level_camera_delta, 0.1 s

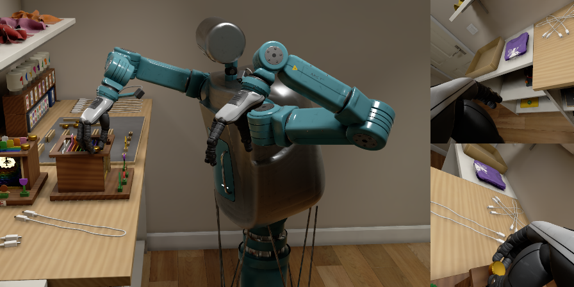R -328 485 1529, 1 100 1, -68 1 -73, 17, tips 14 32 124, 24 64 125, 6 64 125. L 34 392 1200, 0 100 0, 73 0 69, 96, tips 15 12 123, 21 -106 124, 4 -106 125. Base. Camera 638, 0 30 96, 100 -1 0

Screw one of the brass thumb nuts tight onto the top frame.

R500499499500554500485t503511497i499493498m500495498 L500500500 B500500500
